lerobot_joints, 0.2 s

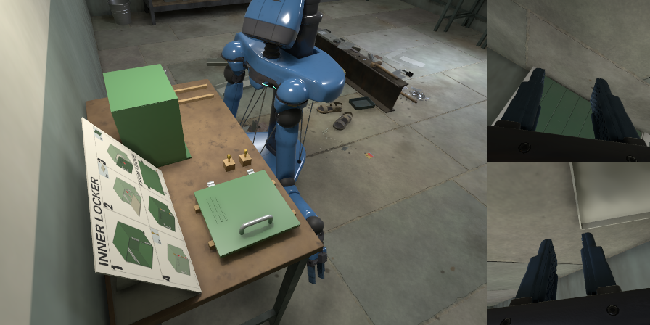R joints 23 2 70 -35 -44 57, 462 -477 80, 31 -57 -76, 88 48 0, 28. L joints 69 11 102 4 -71 25, 292 732 318, 30 59 -75, -94 4 -34, 50. Torso joints 81. Base. Camera 847 916 1477, -42 -56 -72, -82 57 4
{"right_j1.pos": 23.4, "right_j2.pos": 2.1, "right_j3.pos": 69.7, "right_j4.pos": -34.9, "right_j5.pos": -43.8, "right_j6.pos": 57.5, "right_grip.pos": 30, "left_j1.pos": 69.3, "left_j2.pos": 10.6, "left_j3.pos": 102.3, "left_j4.pos": 4.3, "left_j5.pos": -71.5, "left_j6.pos": 24.9, "left_grip.pos": 53, "t1.pos": 81.2, "forward.pos": 0.0, "left.pos": 0.0, "turn_left.pos": 0.0}

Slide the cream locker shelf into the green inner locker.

{"right_j1.pos": 20.3, "right_j2.pos": 3.1, "right_j3.pos": 66.5, "right_j4.pos": -37.5, "right_j5.pos": -43.6, "right_j6.pos": 62.7, "right_grip.pos": 30, "left_j1.pos": 69.3, "left_j2.pos": 10.6, "left_j3.pos": 102.3, "left_j4.pos": 4.3, "left_j5.pos": -71.5, "left_j6.pos": 24.9, "left_grip.pos": 53, "t1.pos": 81.2, "forward.pos": 0.0, "left.pos": 0.1, "turn_left.pos": 0.0}
